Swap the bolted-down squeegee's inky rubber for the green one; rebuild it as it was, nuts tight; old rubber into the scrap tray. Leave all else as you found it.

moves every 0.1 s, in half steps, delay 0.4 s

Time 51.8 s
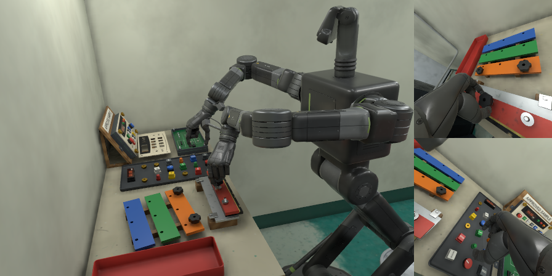C523 R482626543500600500402500479034t515513624i515580626m506543574r490540566l478539559e543564618 L500635481500600500551500586016t516475624i515432625m507455562r490458557l478458551e535570429

L434506467500462500500e492556521
L434508467499460502500e494552530
L434508467499460502500
L435516470499462502500
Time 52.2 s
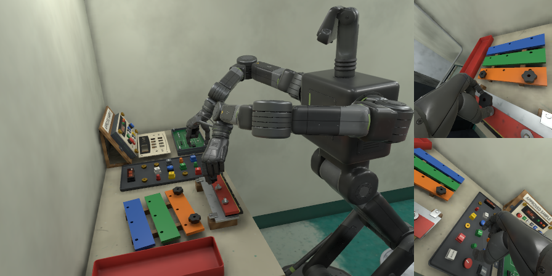C523 R482626544500600500402500479034t515513624i515580626m506543574r490540566l478539559e543564618 L493631478500600500540500592016t516475624i515432625m507455562r490458556l478458551e536565431

L436528471499462502500
L450544475499470502500
L474556485
L492558494
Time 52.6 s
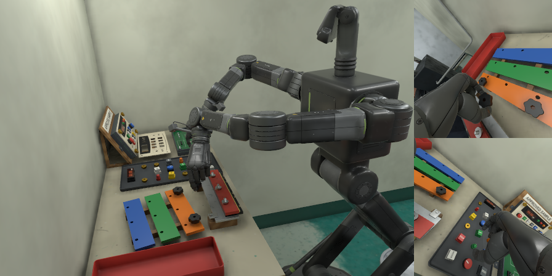C523 R482626543500600500402500479034t515513624i515580626m506543574r490540566l478539559e543564618 L480633472501600500514500599016t516475624i515432625m507455562r490458556l478458551e534574436

L502542496501500503500e501536507
L502522496
L504508497
L503500499
